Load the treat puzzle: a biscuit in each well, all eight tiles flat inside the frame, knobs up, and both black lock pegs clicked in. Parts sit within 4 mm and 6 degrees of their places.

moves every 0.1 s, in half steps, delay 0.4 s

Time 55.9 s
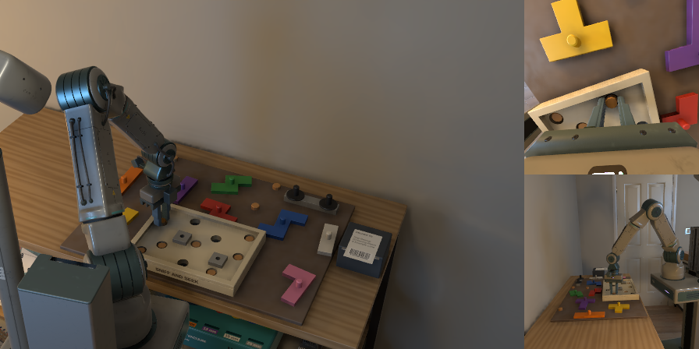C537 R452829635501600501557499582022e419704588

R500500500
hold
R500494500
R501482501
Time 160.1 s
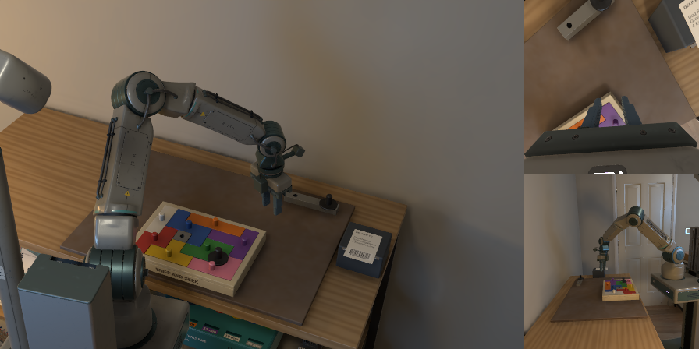C537 R530808632510599508564500423035e449714601

R582510574503500497500e579574520
R583518571504500496500e583580513
R580526571
R566534562
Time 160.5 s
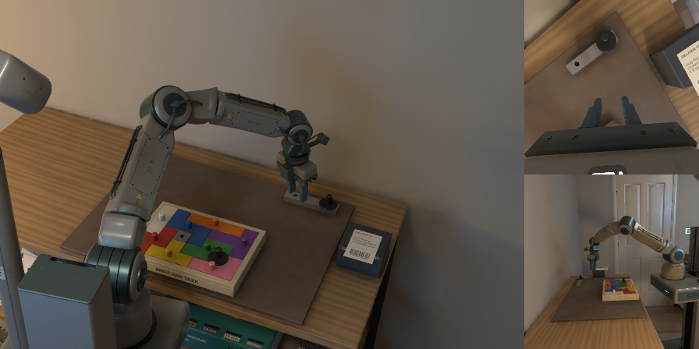C537 R547809647511599509564500423035e463727607

R552540547503500497500
R533536529
R515528516
R504518507
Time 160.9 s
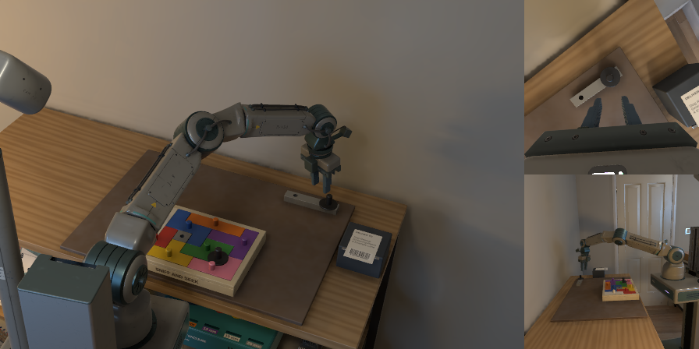C537 R564814662513599510564499423035e483746608

hold
hold
hold
hold
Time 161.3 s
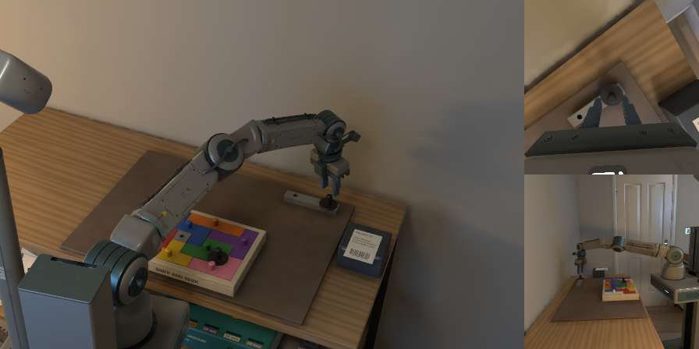C537 R568820666514598511564500423035e490755607

hold
R501514499
R500528497
R500536497
R500532500
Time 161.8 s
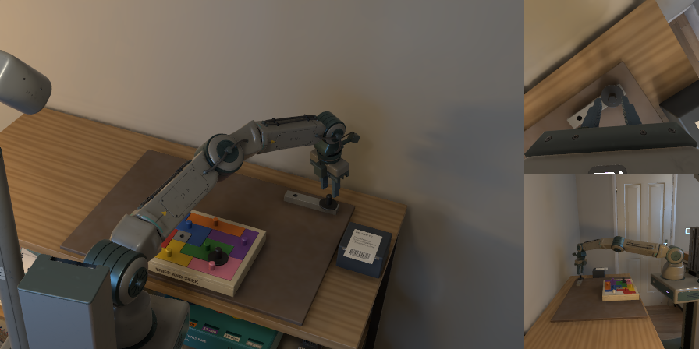C537 R568821666514598511564500423035e490755607

R501526499
R500518500
R500508500
R500502500
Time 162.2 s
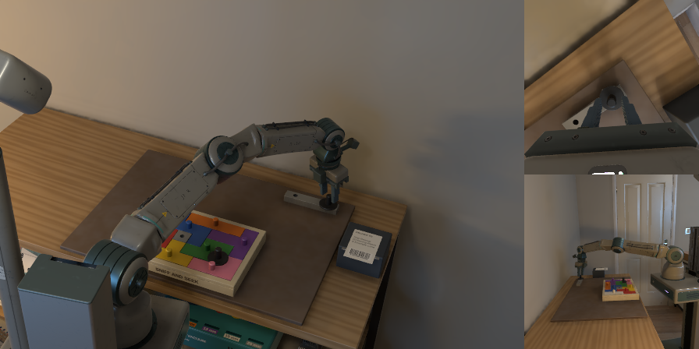C537 R568827666514598511564500423035e490758607

hold
hold
R500500500500500500474
hold
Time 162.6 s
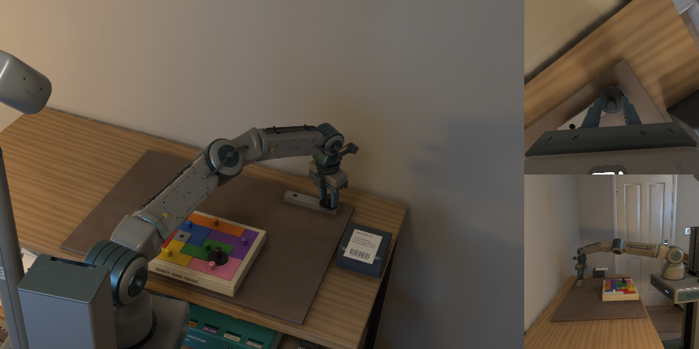C537 R568830666514598511564500423035e490759607

hold
hold
R500496500
R500486500
R497472500
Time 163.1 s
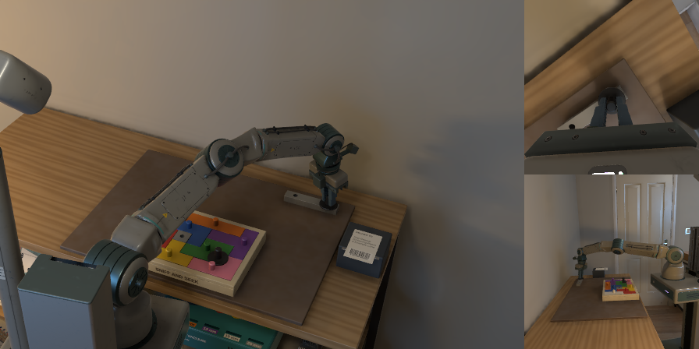C537 R568830666514598511564500423016e490759607

R485452492
R467440485
R440440474e417416517
R418454465e398412516
R407468459e394414506
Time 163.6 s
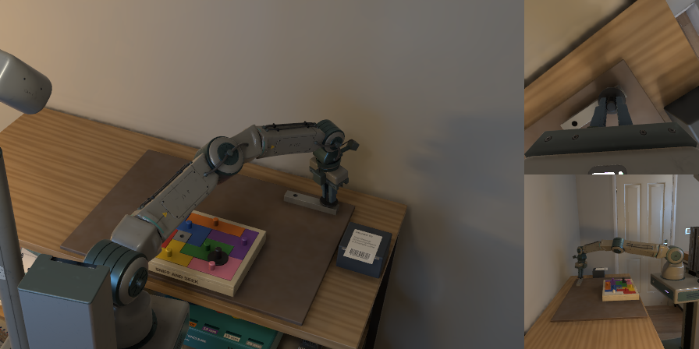C537 R567824665514598511564500423016e488754608

R405478454e401424497
R407488453e408434490
R407494453e413440483
R405498454e419444477
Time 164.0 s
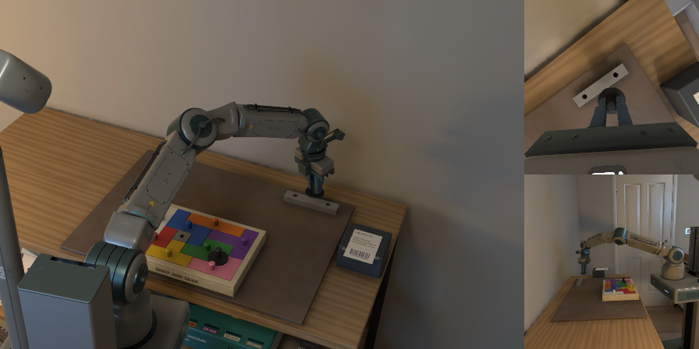C537 R551814658514598512564500423016e468736610

R405498454e420446473
R404498453e425450469
R402500454e426454465
R405500454e429458459
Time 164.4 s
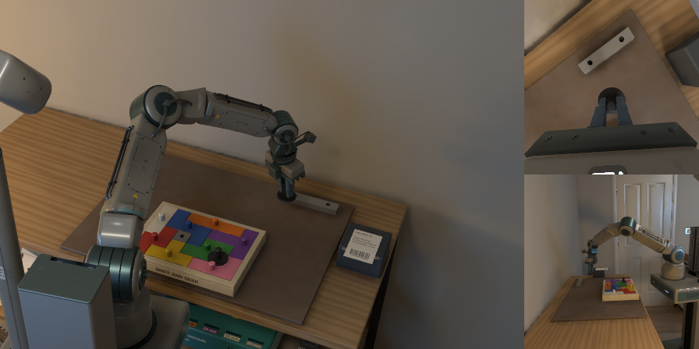C537 R531812648514598512564501423016e449722606

R405500454e432460457
R405500454
R405500454
R407504456
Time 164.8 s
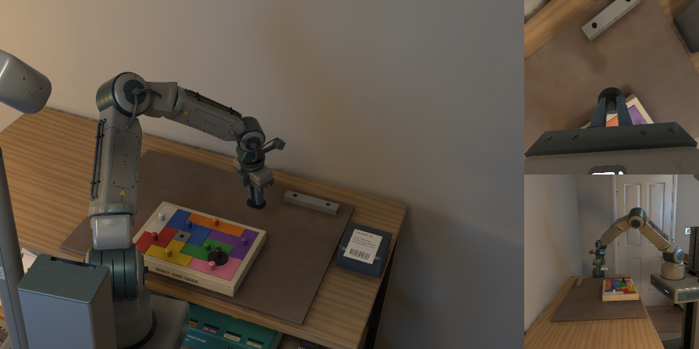C537 R511812639514598512564501423016e433711599

R407506456e441474448
R408512457
R412516459
R429520465
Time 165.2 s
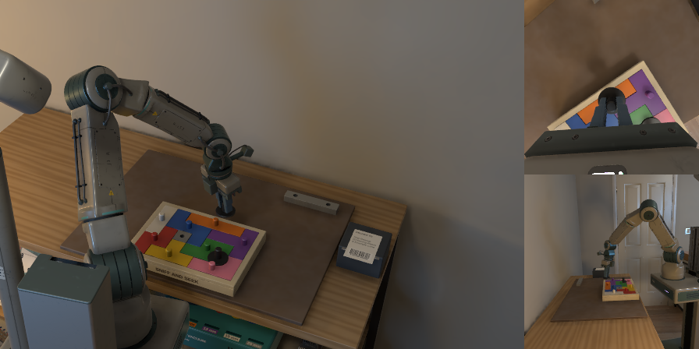C537 R490813629514598512564501423016e420703587

R446524474
R469524485
R486520494
R497510497
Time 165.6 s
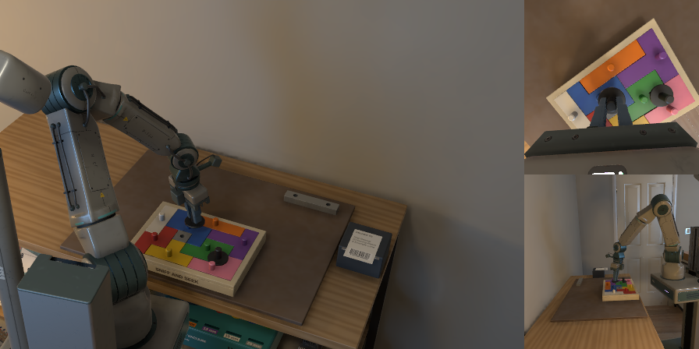C537 R472816620514598512564501423016e410698577

hold
R500500500
hold
hold
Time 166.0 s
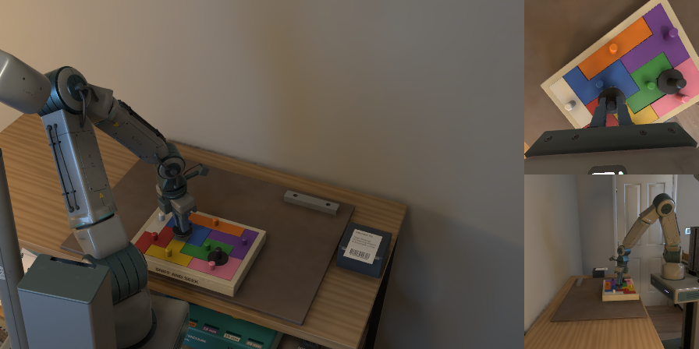C537 R467820618513598512564501423016e410699577

hold
hold
hold
R500502500
R500504500
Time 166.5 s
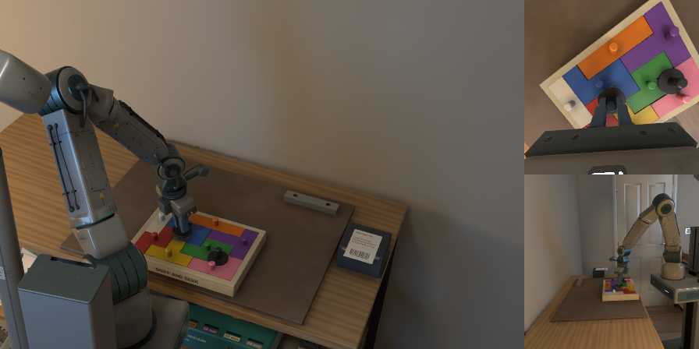C537 R467820618513598512564501423016e410699577

R500504500
R500506500
R501510499
R501514499
R500516500
R500520500
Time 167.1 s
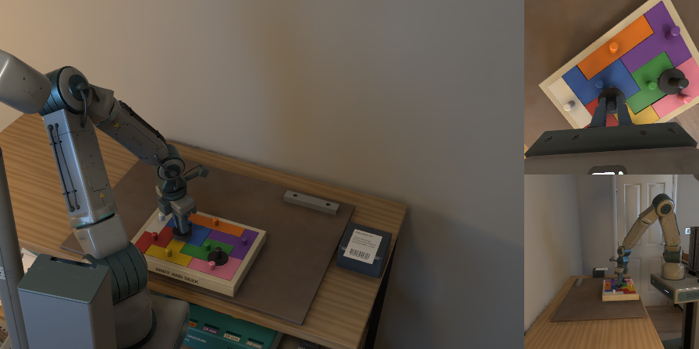C537 R467821619513598512564501423016e410699578

R500520500e498512515
R500520500e498512515
R500516500e501510513
Re504506510
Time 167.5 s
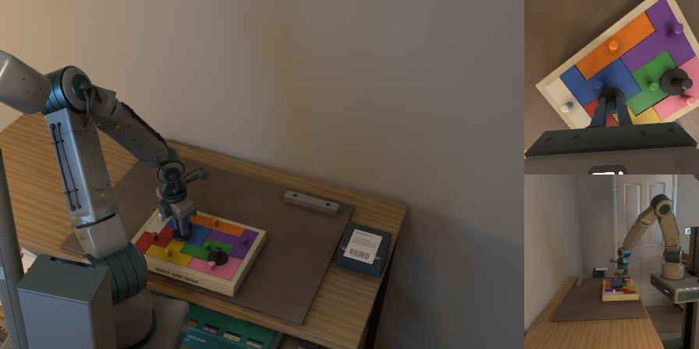C537 R467823618513598512564501423016e411700580

hold
hold
R500506500
R500498500
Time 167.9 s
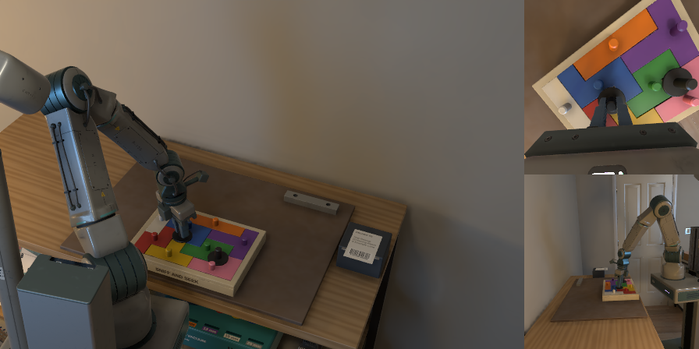C537 R467825618513598512564501423016e411701581

R500496500
hold
hold
R500496500500498500518
hold
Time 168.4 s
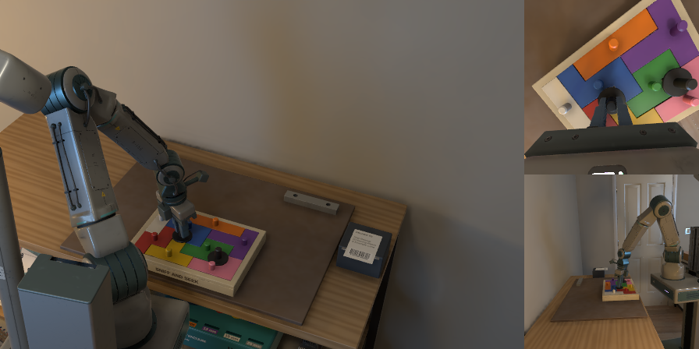C537 R467825618513598512564501423016e411701580

hold
hold
R500494500
R500482500
R500464500
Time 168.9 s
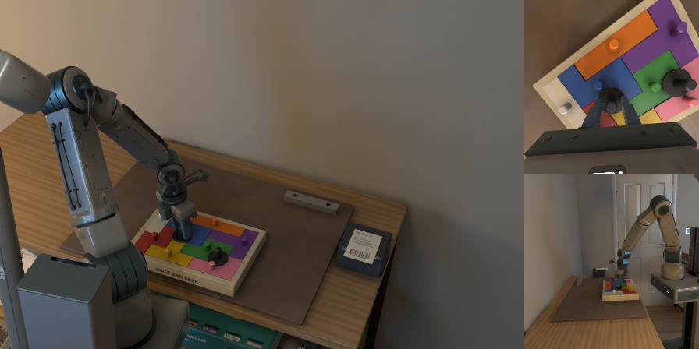C537 R467824618513598512564501423034e411700580

R500446500
R500430500
R499414501e471482442
R501410501
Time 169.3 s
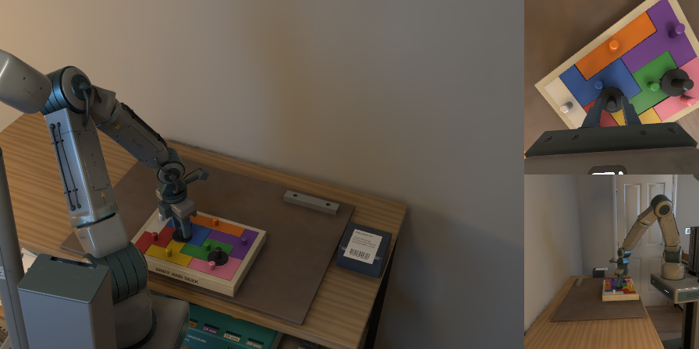C537 R467821618513598512564501423034e410699577

R500414500
R501432501
R501454501
R501474501
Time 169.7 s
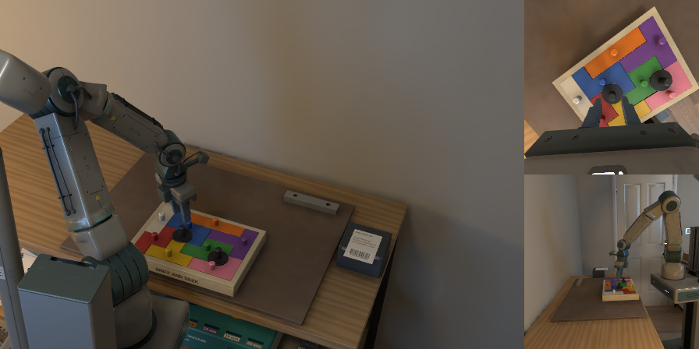C537 R467805619513598512564501423034e405694565

R500490500
hold
hold
hold
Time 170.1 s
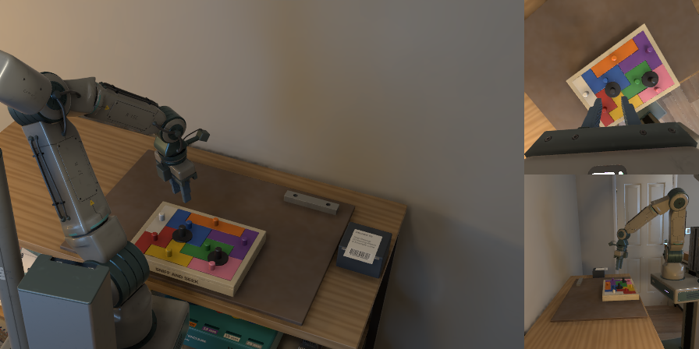C537 R467792618513598512564501423034e403692558

hold
hold
hold
hold
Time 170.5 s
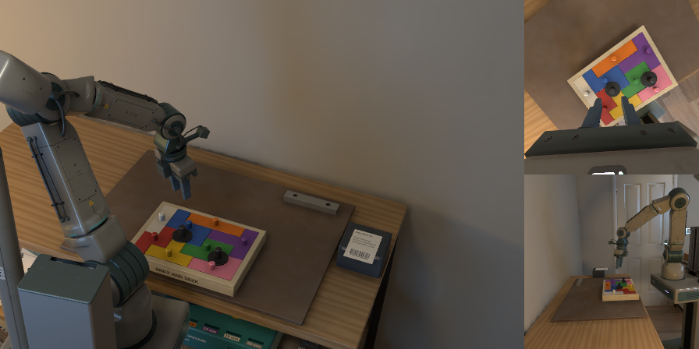C537 R467791618513598512564501423034e403692558

hold
hold
hold
hold
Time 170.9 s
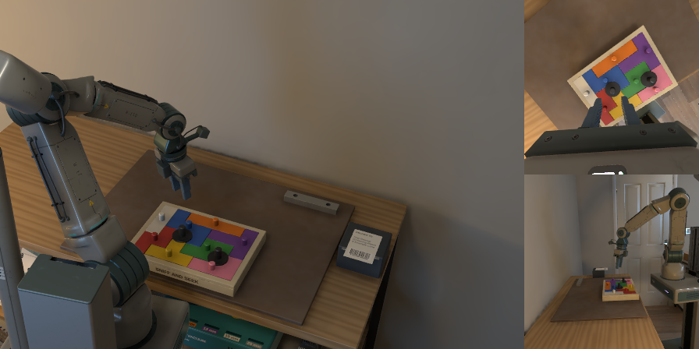C537 R467791618513598512564501423034e403692558

hold
hold
hold
hold
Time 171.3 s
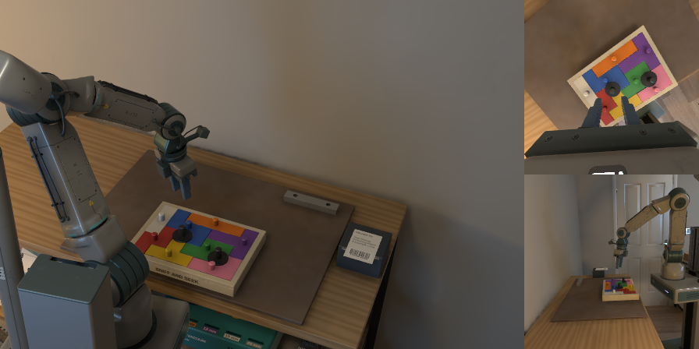C537 R467791618513598512564501423034e403692558

done
